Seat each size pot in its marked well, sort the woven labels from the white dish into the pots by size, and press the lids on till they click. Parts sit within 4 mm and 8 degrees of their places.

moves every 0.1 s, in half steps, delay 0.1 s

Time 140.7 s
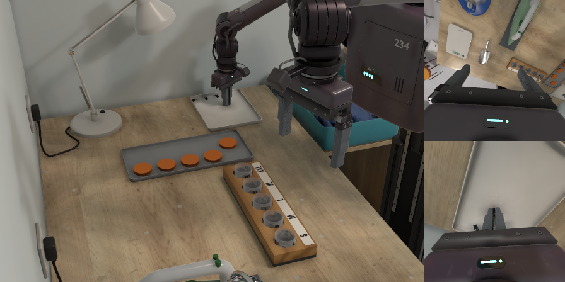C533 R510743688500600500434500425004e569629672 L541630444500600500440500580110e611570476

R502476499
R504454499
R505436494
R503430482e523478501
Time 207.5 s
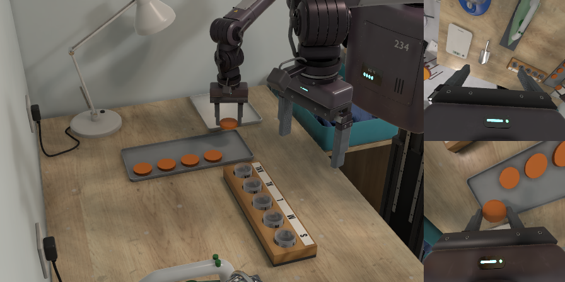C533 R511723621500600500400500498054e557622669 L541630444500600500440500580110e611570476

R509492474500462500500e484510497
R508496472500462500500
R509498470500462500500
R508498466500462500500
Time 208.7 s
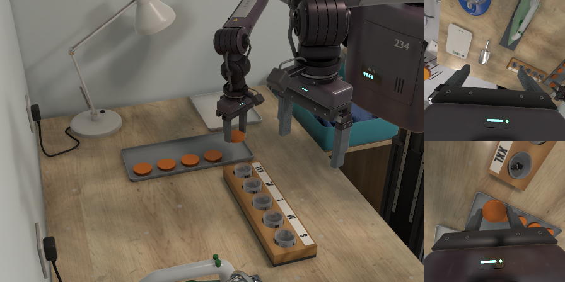C533 R516721599500600499436500423054e541626663 L541630444500600500440500580110e611570476

R509498463500462500500
R509498463501462502500
R510498465501462502500
R511500467500462500500
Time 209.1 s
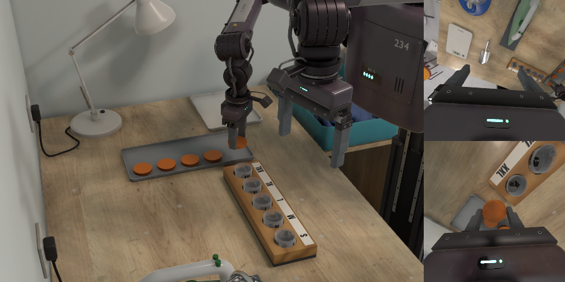C533 R517721591500600500461500408054e534628658 L541630444500600500440500580110e611570476

R509500470500462500500
R508498472500462500500
R508498472500462500500
R507498475500464500500
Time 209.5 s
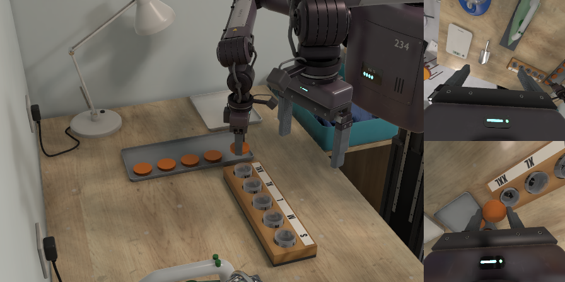C533 R518721584500600500490500401054e528630654 L541630444500600500440500580110e611570476

R508498479500464500500
R507498481500462500500
R505498482500462500500
R506498486500466500500
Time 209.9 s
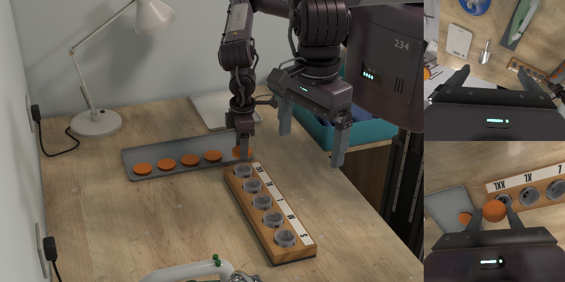C533 R520721580500600500519500402054e524632649 L541630444500600500440500580110e611570476

R505498490498478501500
R503498497
hold
hold
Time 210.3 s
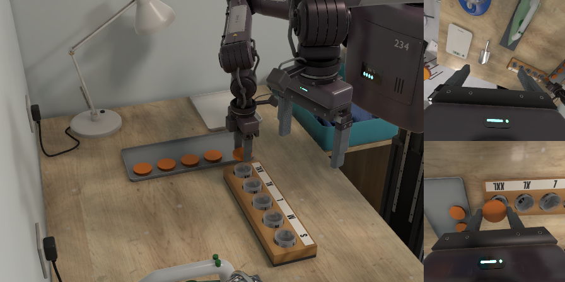C533 R520721577500600500535499406054e522633648 L541630444500600500440500580110e611569476

R503498495500484500500e490496488
R503498491502468499500
R503498489501462502500
R506500492500462500500
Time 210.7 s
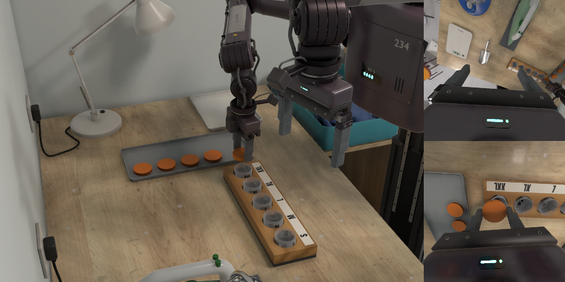C533 R520721576500600500546500411054e521632647 L541630444500600500440500580110e611569476

R506498494500462500500
R505498494500464500500
R503498495500470500500
R503500495500478500500
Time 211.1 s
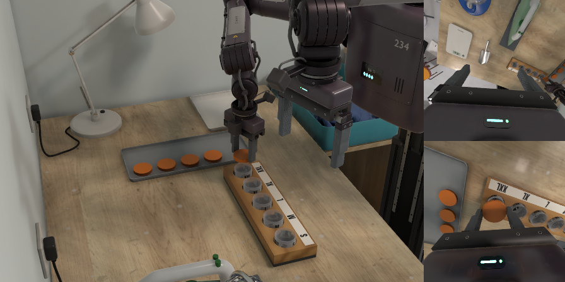C533 R520721575500600500569500428054e520633645 L541630444500600500440500580110e611569476

R503500497500488500500
R504498499
hold
hold
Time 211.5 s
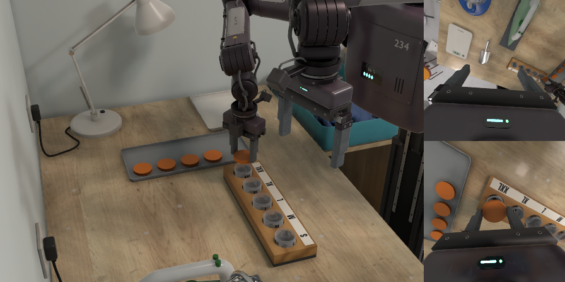C533 R521721574501600500577500436054e519633644 L541630444500600500440500580110e611569476

hold
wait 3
R502514499
R502528499501500502500
R504534499
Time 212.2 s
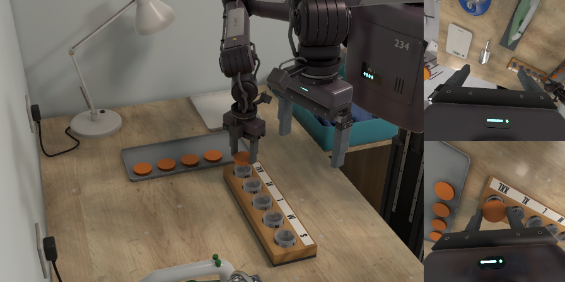C533 R520724574500600500576500436054e519633644 L541630444500600500440500580110e611569476

R504532499
R504526499
R502516499
R502508499
